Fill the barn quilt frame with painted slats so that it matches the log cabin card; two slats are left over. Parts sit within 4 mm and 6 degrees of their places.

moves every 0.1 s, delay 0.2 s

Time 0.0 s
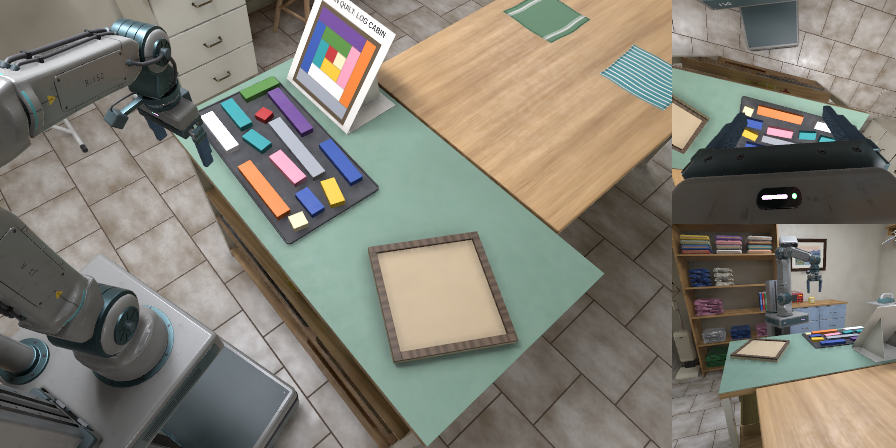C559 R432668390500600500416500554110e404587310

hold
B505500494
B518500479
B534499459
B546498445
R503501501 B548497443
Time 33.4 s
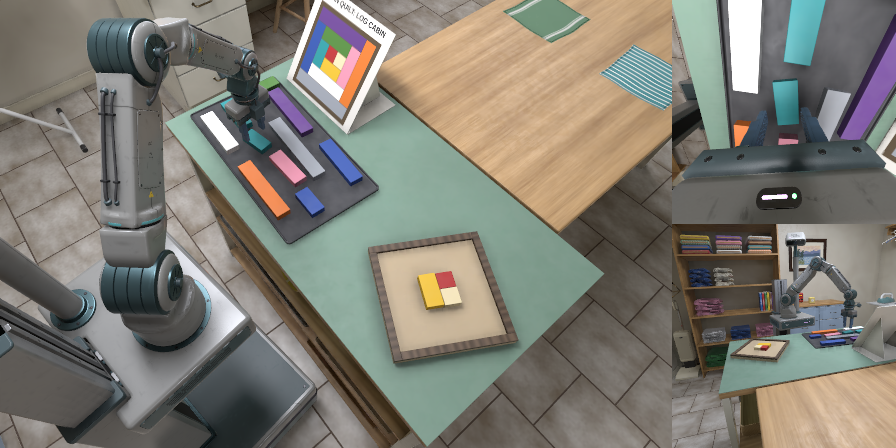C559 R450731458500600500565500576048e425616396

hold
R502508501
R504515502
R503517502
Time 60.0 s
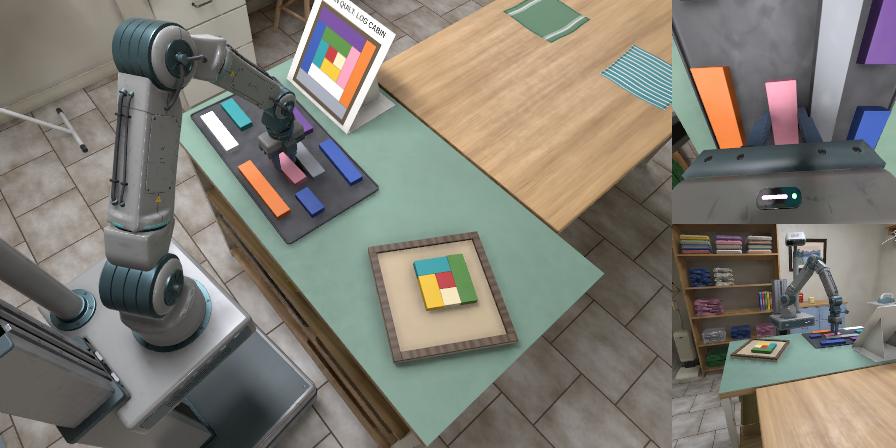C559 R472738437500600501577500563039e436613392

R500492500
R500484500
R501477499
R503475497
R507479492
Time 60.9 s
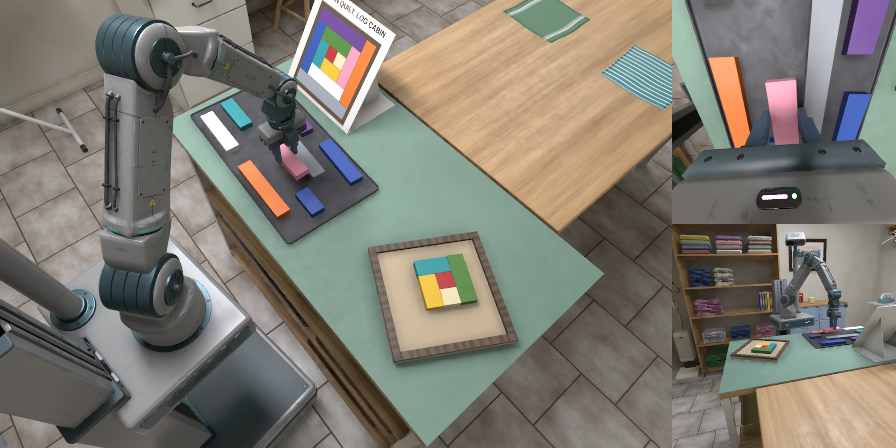C559 R475727434500600501577500563039e435607384

hold
hold
R500500500
R505499494500499500500
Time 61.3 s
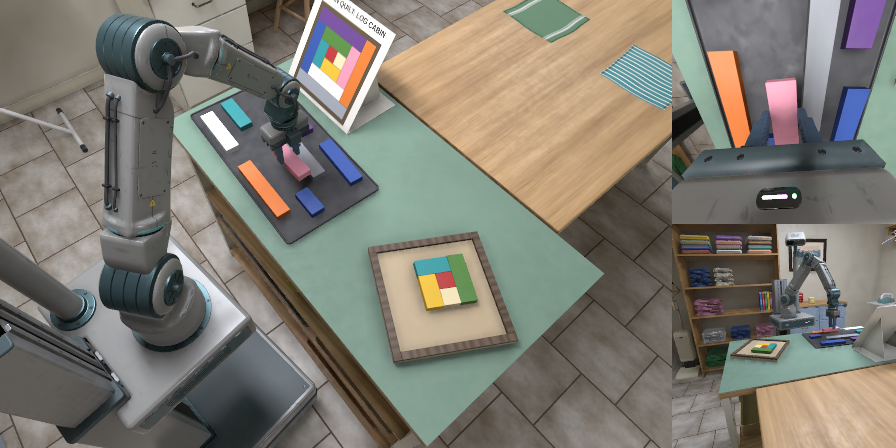C559 R475726433499600501577500563039e435607384

R516496482500497500500
R528494470500494500500
R536493462500490500500
R539492458499488500500
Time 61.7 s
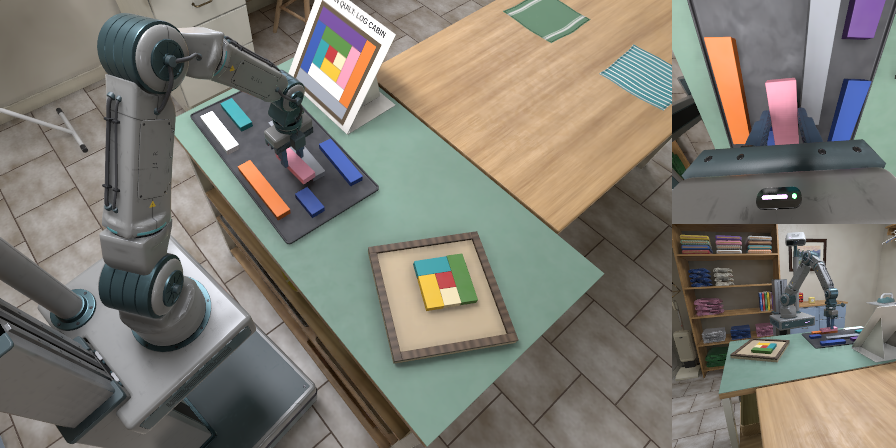C559 R481725427500600501574500567039e439605381

R539492457499487500500
R539493457500486500500
R539494457500486500500
R539494458500486499500
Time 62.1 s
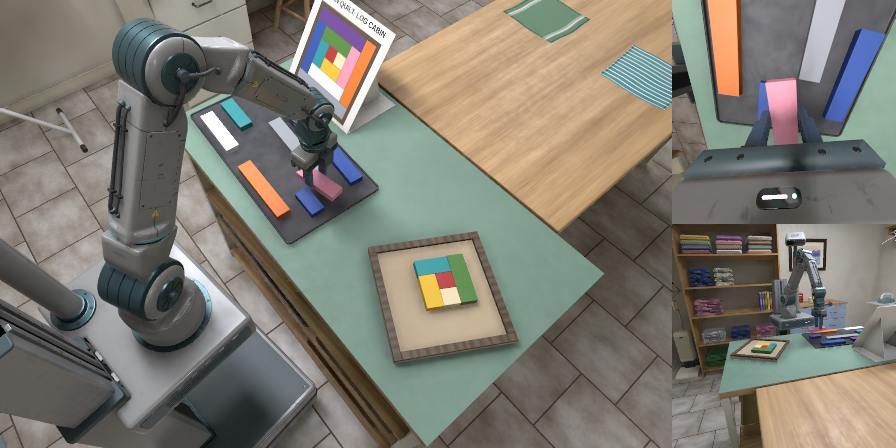C559 R497722409499600501561500580039e447602372

R539494458500486499500
R539494457499486500500
R539495457499486500500
R539495457500486500500
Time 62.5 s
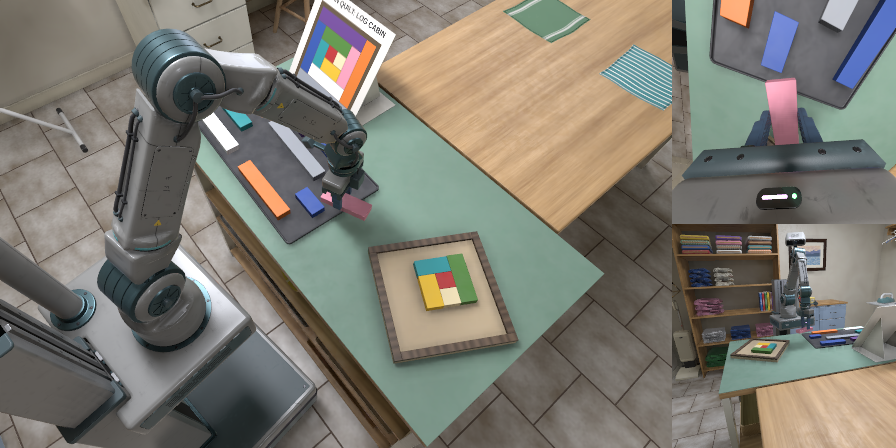C559 R511720394500600501545499589039e454601365

R540495457500487499500
R539496456500487499500
R539497457500486500500
R539497457499486500500
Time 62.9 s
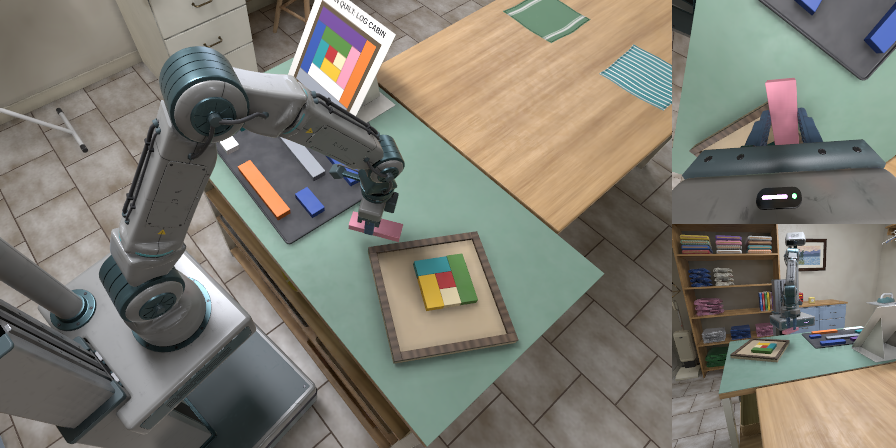C559 R530718373500600501525500597039e465603356

R539497457499486500500
R539498458500486499500
R539498457500486499500
R539499457500487500500
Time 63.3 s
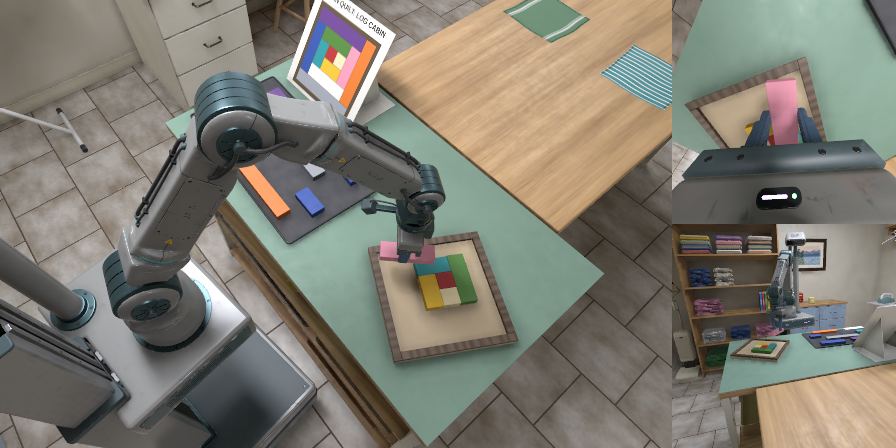C559 R546717356499600500504500600039e475607348

R538499458500488500500
R534499463500490499500
R527499469500494499500
R518500480
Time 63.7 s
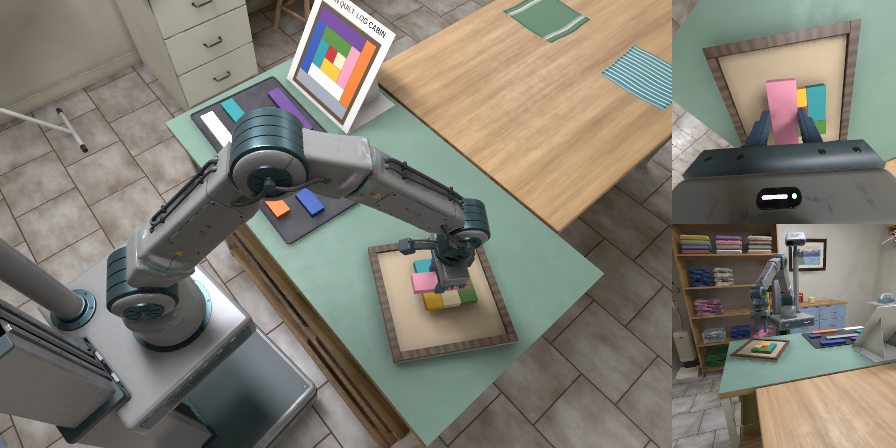C559 R562716338499600500487500599039e486614339

R508500492500499500500
hold
hold
hold
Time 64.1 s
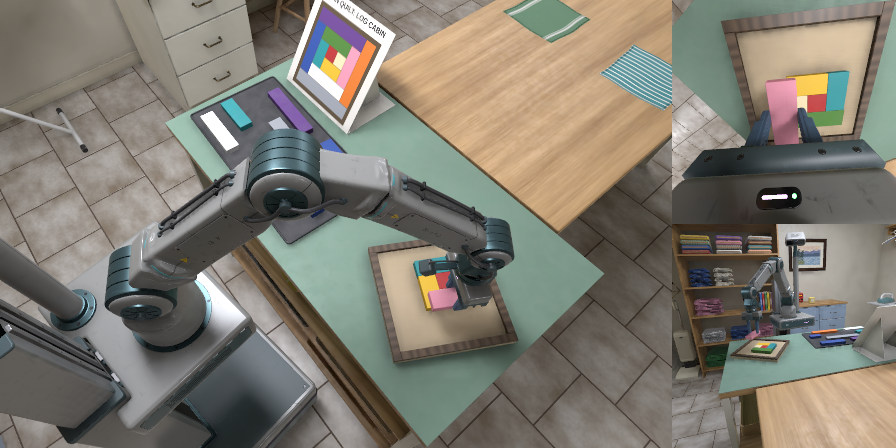C559 R566716333499600500484499599039e489617337

R504507496
R508514492
R508522491
R505525494
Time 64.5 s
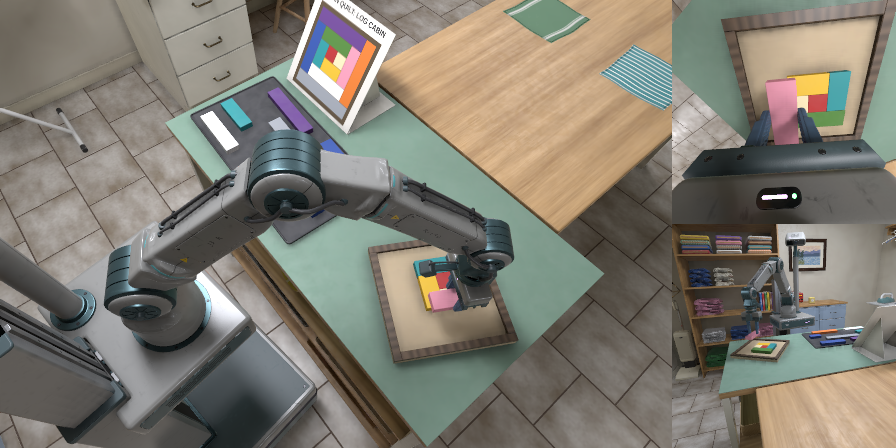C559 R568719332499600500484500599039e491619336

R501524498
R500521499
R500516499
R500512500
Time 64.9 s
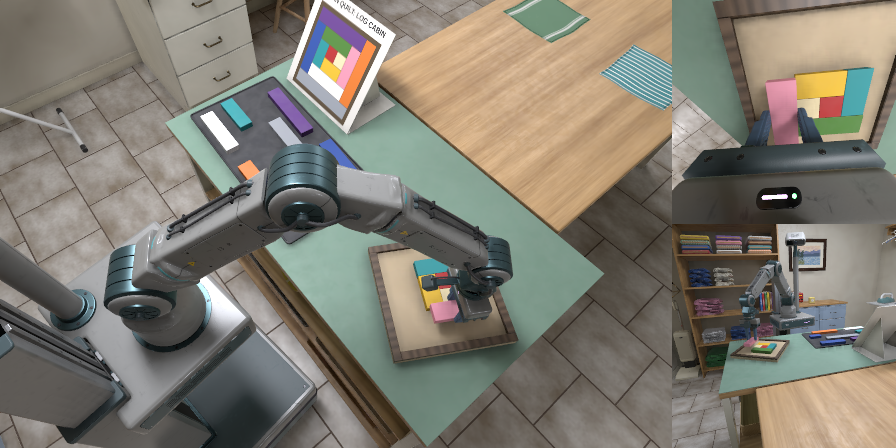C559 R569728330499600500484499599039e494623335

R500508501
R500506502
R500505501
R500505501
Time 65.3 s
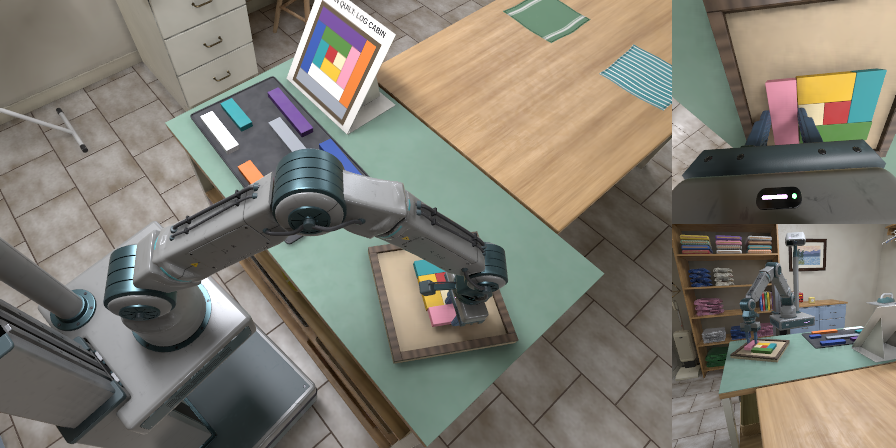C559 R569733330499600500484500599039e496626336

R499504500
R500502500500500500515
R500500500500500500503
R500500500
